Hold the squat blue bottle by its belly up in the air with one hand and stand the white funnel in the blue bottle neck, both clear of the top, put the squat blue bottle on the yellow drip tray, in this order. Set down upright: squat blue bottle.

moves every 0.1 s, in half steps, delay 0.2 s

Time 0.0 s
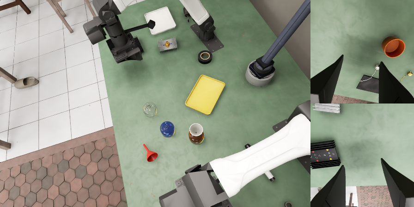C562 R454667400503600501542500409075 L516669265502600501542500409075

hold
L498496504498504498500
R500500500 L494490512496512496500
L489480518494522494500
R500500500498498500500 L485474527490532494500
R502500498 L481470529488536496500
R504500496 L481472529486536499500
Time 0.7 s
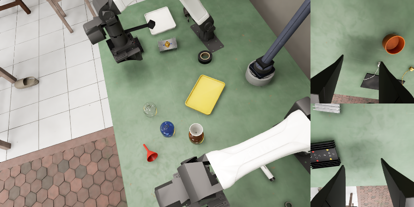C562 R454667400503600501542499409075 L515666268505600496529495404075

R502498498498498500500 L481470529484538503500
R502498496 L483472531482538503500
R504498494498496502500 L483468531482540503500
R504498494 L481468531484540503500
R504498492496496502500 L481472531484538503500
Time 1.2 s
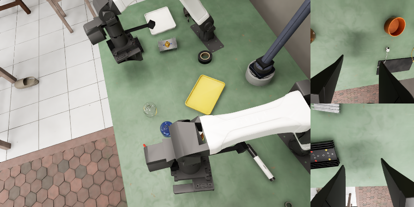C562 R455668399503600500544499410075 L510659276501598482497482402075

R504498492 L481478531484538501500
R506498494496496502500 L483482529482538497500
R506498494 L483484527482540497500
R506498492498494500500 L483488527484538495500
R504498492496494500500 L481492529484538493500
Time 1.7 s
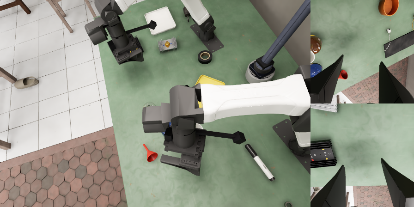C562 R455668397502600498546497411075 L505655283494595469465469411075

R504498490496494502500 L481494529484536491500
R506498490496494502500 L479496531484538491500
R506498490 L481498529484536491500
R506498492496496500500 L481500531484536489500
R506498492496494502500 L481502531484536487500
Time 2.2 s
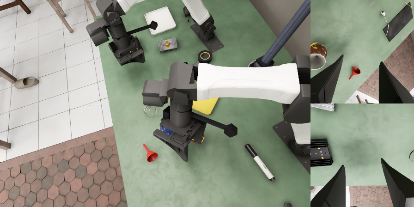C562 R456668395502600496550495413075 L501653290490591461440463429075

R506498490496494502500 L479504531484534487500
R506498490496494500500 L479506531484534487500
R506498490496494500500 L479506531484534487500
R504498492496494502500 L481506531484534487500
R504500490496494502500 L479508531484532487500
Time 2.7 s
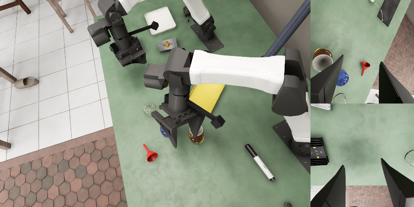C562 R457668393502600493553493416075 L497654297486587452419462456075

R504500492 L479510531483532485500
R506498492496496500500 L479514531483532483500
R506498494496496502500 L479516533483530483500
R506498492496496502500 L479518533483530483500
R506498492496496500500 L479522533483530483500
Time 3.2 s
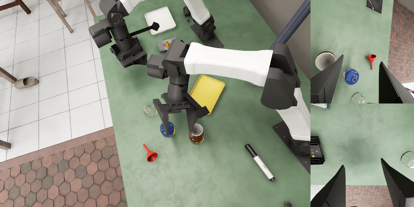C562 R458668392501600491556492418075 L492656305483582445406470485075

R504498492498494500500 L479526533485528483500
R504498494498496502500 L477530535485528483500
R504498494498496502500 L477534535485530485500
R502498494 L479536535486532487500
R502498496498496500500 L481538531488534488500
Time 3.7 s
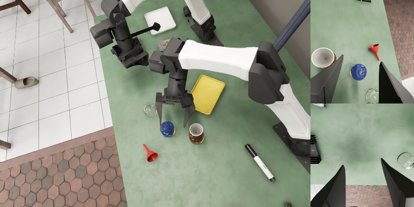C562 R459668390501599489559491420075 L486663314479576439402485515075

R502498496 L483540531488536488500
R502498494 L483542529488536488500
R502498496498498502500 L483532527490532490500
L485522523492526494500
L491512516494518496500
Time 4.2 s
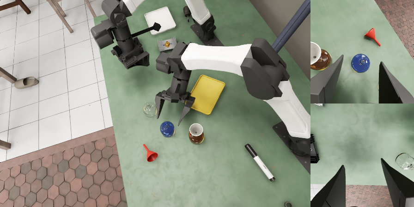C562 R460668389501599488560490421075 L482672321470573439409497541075

hold
hold
hold
L498514492502502498500
L497534484502502494500
R502498496498498500500 L495544482
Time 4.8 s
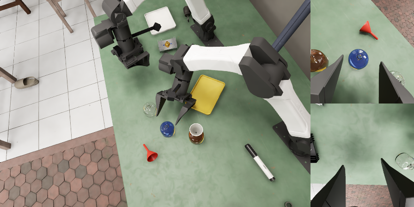C562 R460668389500599488560490421075 L481675323466572440413501550075

L491544480502500498500
L491542482
L494536486
L498524492
L500514496
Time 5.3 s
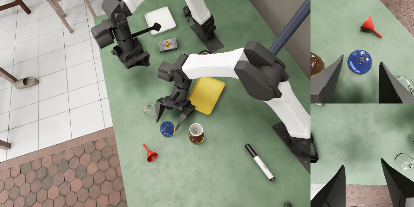C562 R460668389501599488561490421075 L479685319467574441414502551075

hold
hold
L500510496
L500514494
hold
hold
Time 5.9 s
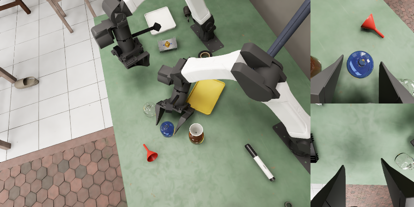C562 R460668389501599488561490421075 L478687318467574441414502551075

hold
L500508498500500498474
hold
hold
hold
hold
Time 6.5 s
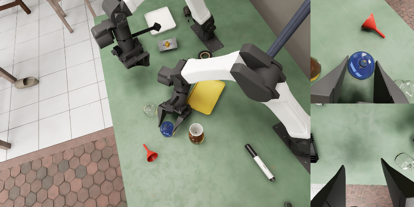C562 R460668389501599488561490421075 L478687318467574441414502551054

hold
L500506500500500498490
hold
L500506496
hold
L500496500
L500476502
R506498490496494502500 L506456510500502500500
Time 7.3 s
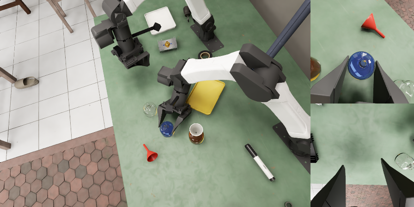C562 R460668389501599488561490421075 L479687318467574441414502551054

R511498476490486502500 L517440519502504502500
R521500463484478503500 L537438541502510502500
R526500453480472505500 L558446560502518504500
R532500449480468507500 L575460569500522504500
R534498445478468507500 L585466569500522502500
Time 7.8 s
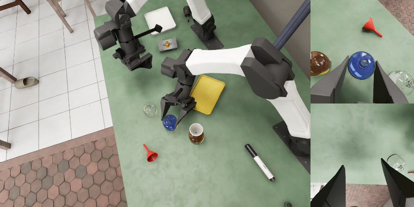C562 R463668383501598479571484431075 L486677325464574444418503557054

R536498445478466505500 L592468561500522502500
R534498445478466505500 L598466547500524502500
R534498443478466507500 L599468526498528502500
R534498443478468507500 L594474507500532502500
R534498443478466507500 L594480485500536502500
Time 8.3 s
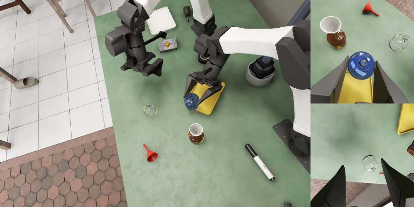C562 R470668370504593464586478454075 L506671339454575452430503571054

R534498445478466505500 L591484463498538502500
R534498447478466505500 L588490445498538502500
R534498447478466505500 L588494433498538504500
R534498447478468507500 L578496435498534504500
R534496445478468507500 L562498446498526502500
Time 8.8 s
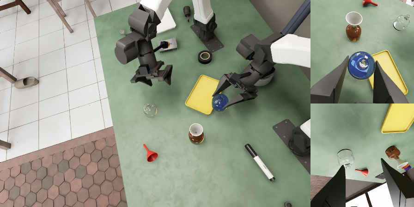C562 R479668355514585448597477488075 L532668330440575471459502591054

R534496443478466507500 L541498465498518502500
R532498443478466505500 L519498481
R532502443478466505500
R532502445478466505500
R532500445478466505500
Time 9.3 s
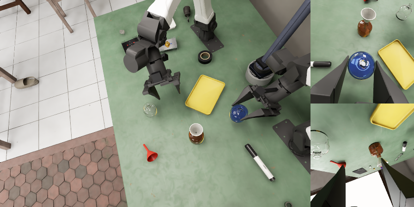C562 R486667343524576440597482516075 L541668322437575479471503596054

R532500445478468505500
R532500443478468507500
R534500445478466507500
R532498447480468505500
R528500455482472505500
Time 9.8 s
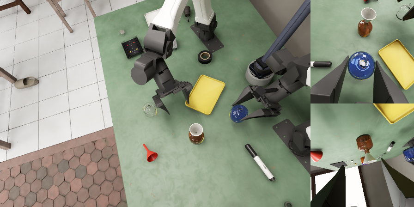C562 R495667328540565435588493547075 L541668322437575479471503596054

R521500467486480505500
R511500482
hold
hold
hold
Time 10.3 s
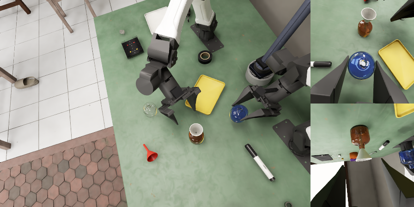C562 R499667322547561436581500559075 L541668322437575479471503596054

R513508482500498498500
R527514465500498496500
R534520455
R534522455500500498500
R529520459
R523516469
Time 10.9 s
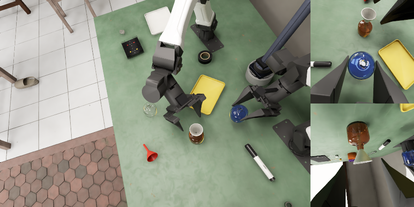C562 R504670316549560436580498560075 L541668322437575479471503596054

R513508482
hold
hold
hold
R500502496500500500466
hold
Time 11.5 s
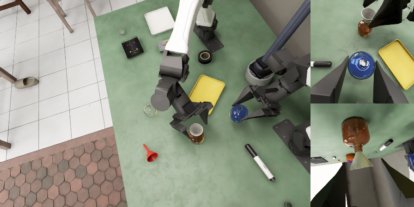C562 R508672311549559436580498560075 L541668322437575479471503596054

hold
hold
R500492498500500500495
R500474498
R502456498
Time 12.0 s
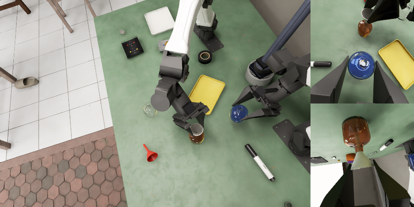C562 R508672311549559436580498560044 L541668322437575479471503596054

R500442498
R506434498
R512430500498498502507
R526434509498492502500
R553438520498482500500
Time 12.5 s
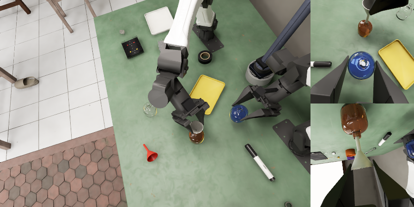C562 R508663311549560437580497560042 L541668322437575479471503596054

R577446531500472500500
R591452537498466500500
R598454541498464500500
R598452545498464500500
R588454541498468500500
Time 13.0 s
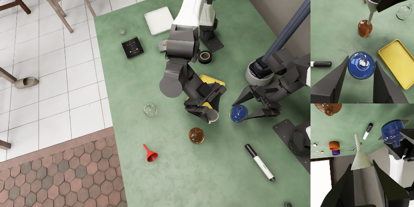C562 R524649317561560448566498575043 L541668322437575479471503596054

R571462535498474500500
R549472524498482500500
hold
R510490504498496500500
hold
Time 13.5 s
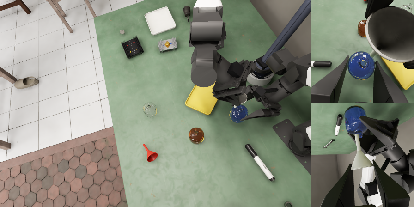C562 R541642325570560462549497587043 L541668322437575479471503596054

hold
R508494492498500498500
R513496486498500496500
R513502486
R510508492
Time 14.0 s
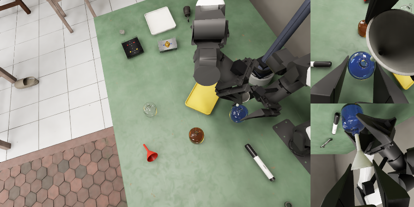C562 R542642325571560463548498588043 L541668322437575479471503596054

R506508496
hold
hold
L498494498498500504500
L496494498496498506500
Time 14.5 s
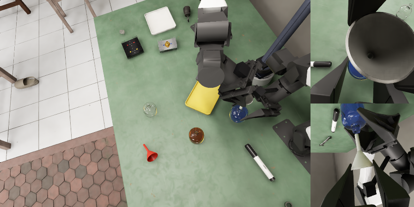C562 R544642323572559462548498588043 L541668322437575479471503596054

hold
hold
L498494498
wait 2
R504506500
R504510500
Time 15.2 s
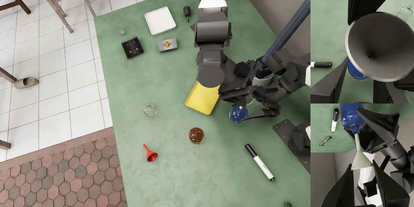C562 R544642323572559462548498588043 L541668322436574477470504595054

R502514500
R502514500
R504508502
hold
hold
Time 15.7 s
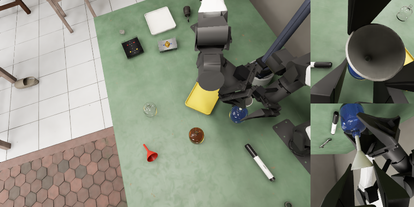C562 R544645323572559463548497588043 L541668322436574477470504595054

R502496500
R502498500
R502508500
R504522502498500498500
R502530502496500498500
R504530504
R504520504
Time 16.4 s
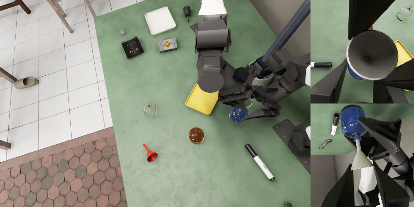C562 R544648323572558462548498588043 L541668322436574477470504595054

R500514502498500500500
hold
hold
hold
R502502502500498498514
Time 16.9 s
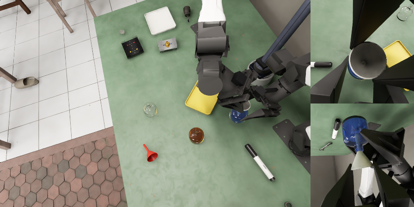C562 R544652323572558461548500588043 L541668322436574477471504595054

hold
hold
R502502504502500500500
R490500506
R468498513
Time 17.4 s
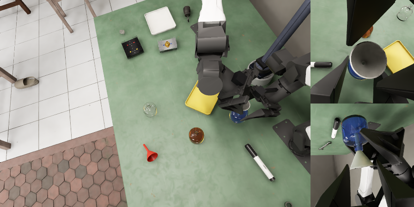C562 R545652323572557461547500588057 L541668322436574477471504595054

R453494522500500500500
R439490526
R425486529498500500519 L488496510500498504500
R409482525 L475500531500492504500
R397482524496502500500 L458504556500488504500
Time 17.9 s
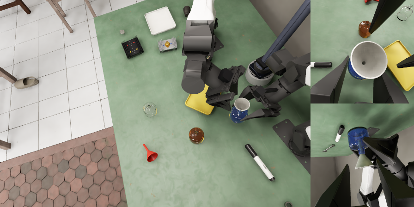C562 R532652328572558462548499588063 L540668322436574477470504595054

R393484524496504500500 L443506574502482504500
R391484526494508502500 L433510584502478504500
R389484524490516504500 L431512589502478502500
R399486522488518506500 L433518586502478502500
R417488519490516506500 L435524580500478502500
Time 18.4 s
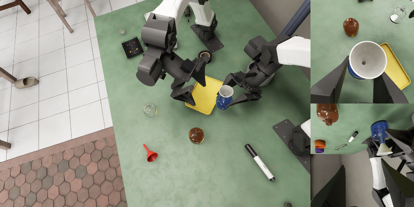C562 R505648335568558455553504585075 L528671340440574469456503590054

R442490512492512504500 L448534562500484500500
R470494507 L469542537
L487534514
L492516504498498502500
hold
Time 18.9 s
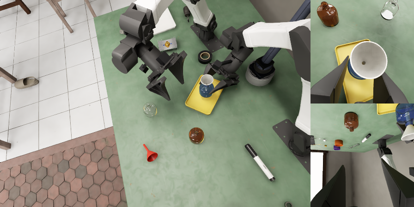C562 R493647338562558446560510579075 L518679353444574463447502585054

L496498500
hold
L496502500
L496514500
L496522498
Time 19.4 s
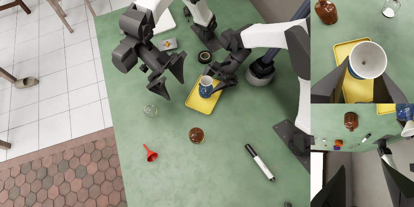C562 R493647338562558446560510579075 L518681354444574463447502584054

L498520498
L496514496
L496512496
L498510496
hold
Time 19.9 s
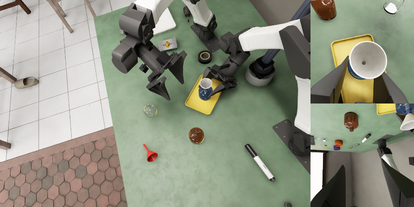C562 R493647338562558446560510579075 L518686354444574463446502584054

hold
L500504496498500500521
hold
hold
hold
L502494500
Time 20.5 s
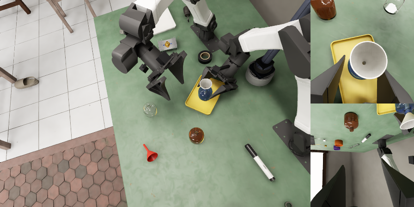C562 R493647338562558446560510579075 L518686354444574463446502584075

L508476506
L512454510
L517430517
L521410519
L525396519
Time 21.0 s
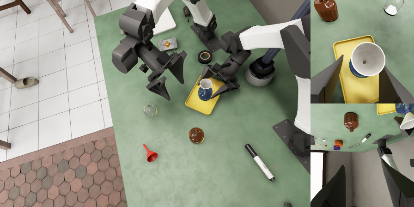C562 R493647338562558446560510579075 L520681355444574461446503584075

L527398517
L525412515
L516440509
L508470504
hold
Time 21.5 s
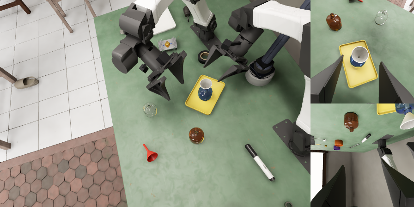C562 R493647338562558446560510579075 L525658359444573462446503584075

hold
hold
hold
hold
hold
